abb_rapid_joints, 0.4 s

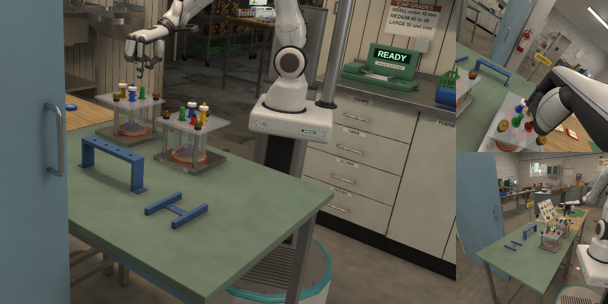R joints 92 10 120 57 61 -128, 246 -506 235, 32 -8 -94, 82 -47 32, 0, tips 30 63 114, 24 68 177, 9 62 106, -14 57 94, -31 55 85. Torso joints 540. Base. Camera 1745 92 611, -92 -16 -37, -21 97 11
MoveAbsJ [92.0,10.1,119.8,56.8,61.5,-127.8], vmax, fine, tool0;
g_MoveTo 0.0;
Set_thumb [30.0,62.6,113.9];
Set_index [24.4,68.2,176.9];
Set_middle [8.7,61.6,105.9];
Set_ring [-14.4,56.8,93.6];
Set_little [-31.4,54.8,84.5];
Set_torso [539.6];
Set_base [0.0,0.0,0.0];

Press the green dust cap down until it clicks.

MoveAbsJ [94.4,12.1,122.0,58.2,62.3,-133.6], vmax, fine, tool0;
Set_thumb [30.3,62.3,113.5];
Set_index [24.3,67.9,177.1];
Set_middle [9.0,61.6,106.4];
Set_ring [-14.4,56.9,93.5];
Set_little [-31.4,54.8,84.4];
Set_base [-0.1,-0.1,0.0];
